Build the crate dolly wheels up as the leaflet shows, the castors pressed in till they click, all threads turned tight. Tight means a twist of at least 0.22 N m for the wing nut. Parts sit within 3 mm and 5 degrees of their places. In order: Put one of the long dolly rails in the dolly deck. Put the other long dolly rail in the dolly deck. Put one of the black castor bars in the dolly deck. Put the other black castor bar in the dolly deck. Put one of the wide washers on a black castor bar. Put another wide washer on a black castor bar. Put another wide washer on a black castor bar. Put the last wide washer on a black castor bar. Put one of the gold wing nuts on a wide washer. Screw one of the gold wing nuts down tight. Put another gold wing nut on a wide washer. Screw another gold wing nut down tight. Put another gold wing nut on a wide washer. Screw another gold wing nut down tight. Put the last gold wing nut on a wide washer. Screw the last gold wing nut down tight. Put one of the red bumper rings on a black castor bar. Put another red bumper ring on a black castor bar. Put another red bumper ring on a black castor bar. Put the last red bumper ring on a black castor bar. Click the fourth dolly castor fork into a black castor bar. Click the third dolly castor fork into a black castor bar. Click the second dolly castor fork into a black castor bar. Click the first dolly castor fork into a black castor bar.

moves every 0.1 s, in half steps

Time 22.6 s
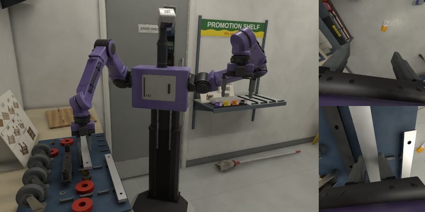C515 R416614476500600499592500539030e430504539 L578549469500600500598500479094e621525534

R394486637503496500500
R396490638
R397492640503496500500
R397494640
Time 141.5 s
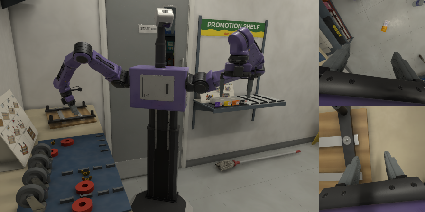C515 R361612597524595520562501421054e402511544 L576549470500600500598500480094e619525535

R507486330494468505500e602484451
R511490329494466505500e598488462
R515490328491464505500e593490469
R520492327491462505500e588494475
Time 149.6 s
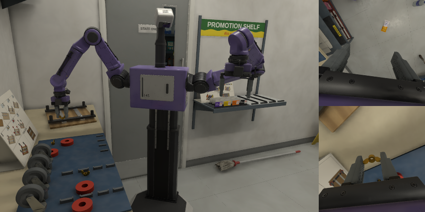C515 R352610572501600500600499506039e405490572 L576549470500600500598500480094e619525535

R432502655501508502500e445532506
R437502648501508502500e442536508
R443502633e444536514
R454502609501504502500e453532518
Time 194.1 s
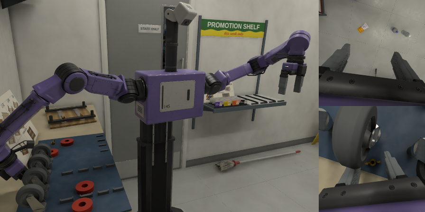C515 R381629434532588536575500434055e421529448 L645549494500600500589500545094e638525571

R500500500500500500460
R500500500500500500460
R500500500500500500460
R500500500500500500490
R500500500500500500490
R500500500500500500490
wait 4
R496488495
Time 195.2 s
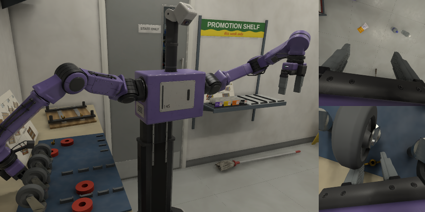C515 R381629434532588536575500434039e421529448 L645549494500600500589500545094e638525571

R488472489500498500500
R480446478500488500500
R472424471500476500500
R460400463500458500500
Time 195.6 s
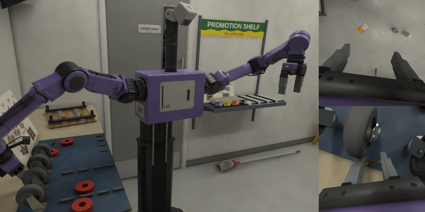C515 R379624432531588536577500436039e421528448 L645549494500600500589500545094e638525571

R453382458500444500500
R447368453500434500500
R447364453501430502500
R452374456501436502500
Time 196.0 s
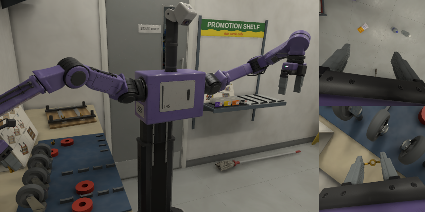C515 R371603424517588544594499466039e423524449 L645549494500600500589500545094e638525571

R463390463501448502500
R476414473501462502500
R492436486500474500500e513484497
R514462504502484499500
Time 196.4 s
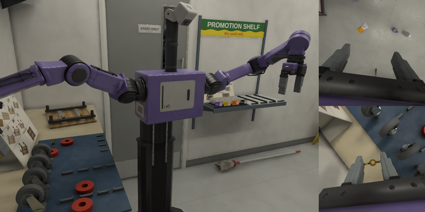C515 R366588419505588547599500490039e423522449 L645549494500600500589500545094e638525571

R536480522
R564492541500496500500
R582496554
R590498561
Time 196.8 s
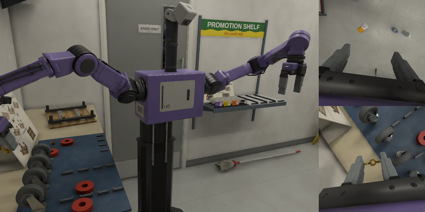C515 R374586424503588547600500494039e433512450 L645549494500600500589500545094e638525571

R587498561
R570502549
R550506534
R528508519
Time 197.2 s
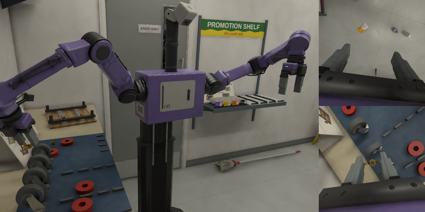C515 R386586432503588547600500494039e444502454 L645549494500600500589500545094e638525571

R513506507502500499500
hold
hold
hold
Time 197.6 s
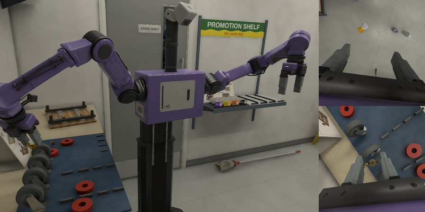C515 R388586433503588547600500494039e445501454 L645549494500600500589500545094e638525571

B500500499
B500500489
B500500474
R497500503 B500500462
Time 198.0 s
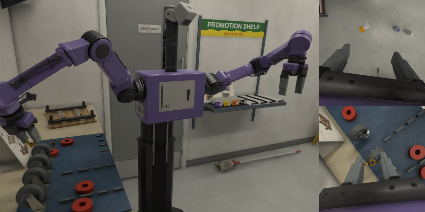C515 R383586439505588547599500489039e442501456 L643549488500600500591500541094e639525567

L495498497 B500500465
L496498498 B500500479
R502500499 L501500502 B495500494
B484500501
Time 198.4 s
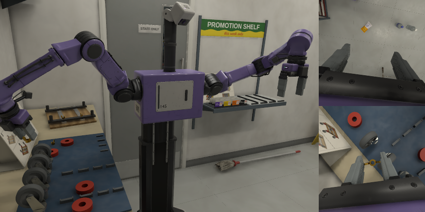C515 R376587446508588547599500484039e435501462 L638549481500600501593500536094e639525558

B471500502
B459500503
R493498511 B448500503
B440500502
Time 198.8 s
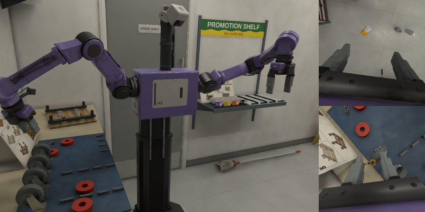C515 R370587463508588547599500484039e430501476 L632549499500600500593500536094e634525574

B436500501
B434500501
B435500501
B440500501
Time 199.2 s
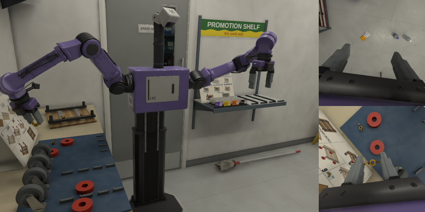C515 R360586489508588547599500484039e421501501 L622549525500600500593500536094e624525599

B447500501
B457500500
B469500500
B482500500
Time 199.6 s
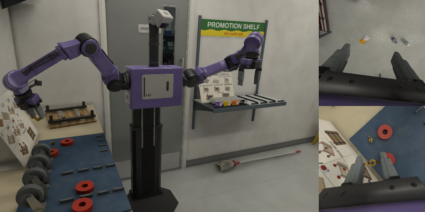C515 R354586505508588547599500484039e414501518 L616548541500600500593500536094e618525617

B494500498
B500500491
B501500481
B500500470
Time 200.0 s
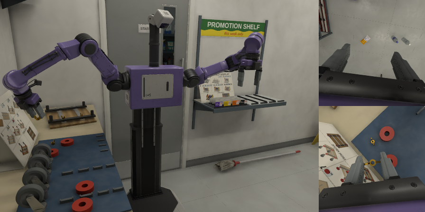C515 R352586508509588547598500481039e412501521 L615549536500600500594500533094e617525616

R495500507 L494496502 B500500460
B500500452
B500500444
B500500437
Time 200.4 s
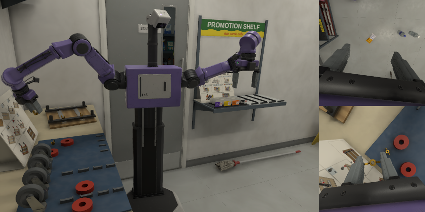C515 R339586529516588545594500467039e401501532 L603549519500600500598500520094e617525598

R500500500 L500502497 B500500431
B500500426
B500500421
L497498500 B501500417
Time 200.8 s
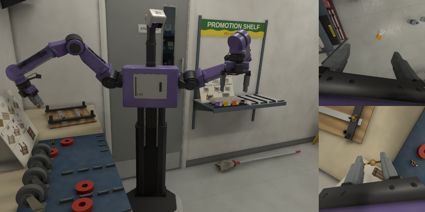C515 R325586563525588540585500447039e387501551 L580549495500600500600500498094e612525571

R498500501 B501500416
B500500415
B500500416
B500500417
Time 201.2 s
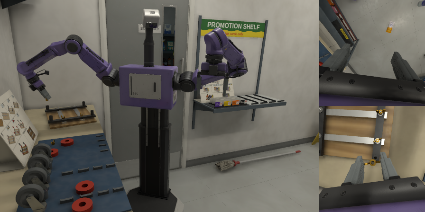C515 R319586603534588533570500428039e377501577 L550549475500600500596500474094e599525540

B500500420
B500500424
B500500430
L503500500 B500500436
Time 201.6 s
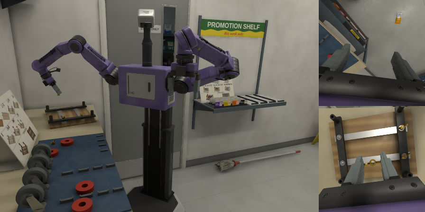C515 R322586639540588525553500415039e373501602 L521549464500600500589500454094e582525517

B500500444
R502500499 B501500452
L503500500 B501500461
B500500470
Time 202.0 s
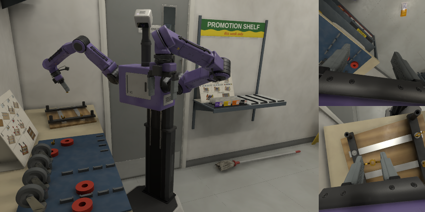C515 R328587660543588519541500409039e373501618 L501549461500600500582500442094e568525504

R500498497 B500500480
R500498497 L503500500 B500500490
L506500501
hold
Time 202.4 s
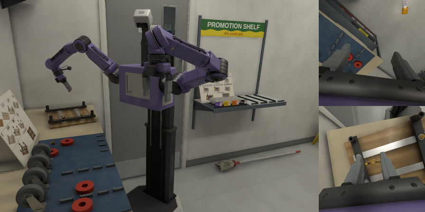C515 R329586664544588518539500408039e374501622 L498549461500600500580500440094e564525501

hold
hold
R500500500
hold
hold
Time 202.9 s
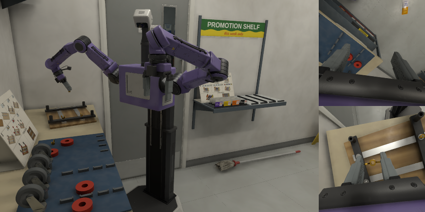C515 R329586664544588518539500408039e374501622 L498549461500600500580500440094e565525501

R484494500500496500500
R464492500500490500500
R431490504500476500500
R404496505500464500500
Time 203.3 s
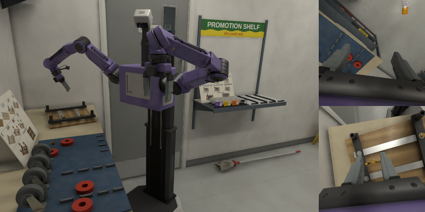C515 R325585664543588520543500410039e372503623 L499549461500600500580500440094e565525501

R386510505500452500500
R383530505501444502500
R396564505501438502500
R415594507500434503500
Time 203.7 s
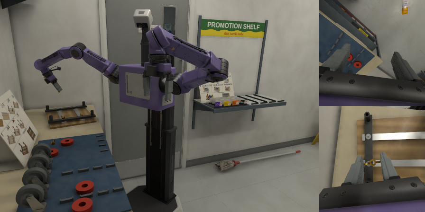C515 R307589665536588532566500425039e364514626 L498549461500600500580500440094e565525501

R443612505500440503500
R464614503500450503500
R481596502500466503500
R493572501
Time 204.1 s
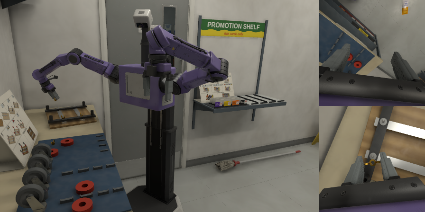C515 R300606665526588541585500447039e360522625 L498549461500600500580500440094e565525501

R497542500498490501500
R500520500500496500500
hold
hold
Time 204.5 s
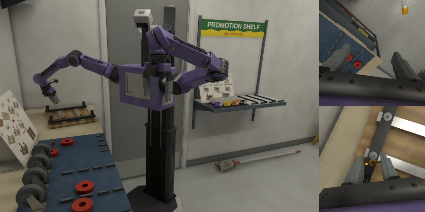C515 R299611665524588541587500450039e359524624 L498549461500600500580500440094e565525501

hold
R506508511
R512518518
R516530523
R514536520
